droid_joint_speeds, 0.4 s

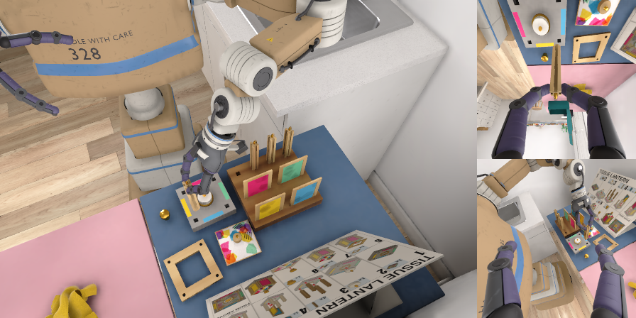R joints 99 47 -42 133 -65 28 -134, 273 -69 428, 8 82 -56, 94 -25 -23, 126, tips 0 -74 146, 0 74 147. L joints 100 37 -92 101 -60 14 -7, 435 114 202, 11 -52 -85, 98 22 0, 10, tips 0 12 145, 0 -14 146. Torso joints 520. Base. Camera 800 173 872, -51 8 -85, 22 98 -4

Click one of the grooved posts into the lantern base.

[0.00, 0.00, 0.00, 0.00, 0.00, 0.00, 0.00, 0.00, 0.000, 0.000, 0.000, 0.000, 0.000, 0.000, -0.19, -0.11, -0.07, -0.15, 0.13, -0.14, -0.10, 1.00, 0.000, 0.000, 0.000, 0.000, 0.000, 0.000, 0.000, 0.000, 0.000, 0.000]
